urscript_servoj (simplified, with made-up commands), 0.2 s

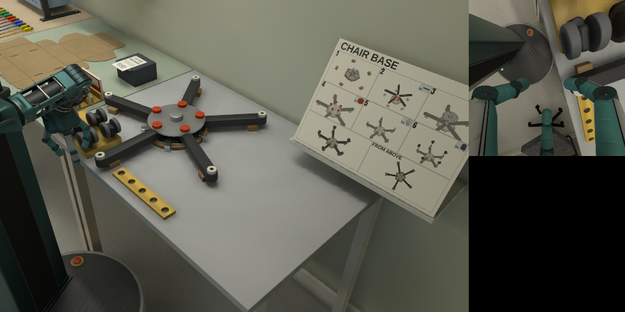R joints -73 -26 119 33 -107 65, 70 135 863, 7 6 -100, 97 22 8, 63, tips 0 -40 152, 34 20 152, -34 20 152. Torso joints 810. Base. Camera 758 -701 1640, -20 76 -61, 96 28 4
servoj([-1.2700, -0.4604, 2.0735, 0.5709, -1.8705, 1.1295])
rq_move(147)
set_thumb([0.000, -0.040, 0.152])
set_index([0.034, 0.020, 0.152])
set_middle([-0.034, 0.020, 0.152])
set_torso([0.810])
set_base([0.000, 0.000, 0.0000])

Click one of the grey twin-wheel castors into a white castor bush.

servoj([-1.2759, -0.4480, 2.1180, 0.6609, -1.7654, 1.4380])
rq_move(146)
set_index([0.035, 0.019, 0.152])
set_base([0.000, 0.000, 0.0001])
